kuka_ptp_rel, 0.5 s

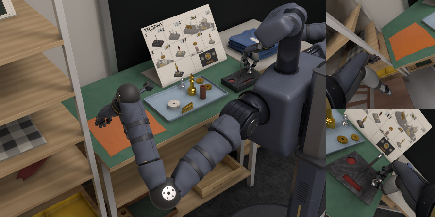R joints 54 93 -64 122 63 -47 39, 458 -404 845, 3 0 -100, 100 4 3, 7, tips 15 34 123, 24 56 125, 6 56 124, -10 43 56, -22 42 51. L joints 5 70 36 119 76 -100 17, 407 453 1009, 0 0 -100, -100 0 0, 96, tips 15 12 123, 21 -106 124, 4 -106 125, -13 -107 122, -28 -104 102. Torso joints 579. Base. Camera -546 1112 1918, 59 -55 -59, -71 -70 -6

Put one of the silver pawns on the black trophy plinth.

R: PTP_REL {A1 -0.44, A2 -0.25, A3 -0.38, A4 -0.21, A5 -0.78, A6 0.56, A7 0.43}
R: GRIP(0.0)
L: PTP_REL {A1 0.03, A2 0.07, A3 -0.10, A4 0.00, A5 0.01, A6 0.06, A7 0.06}
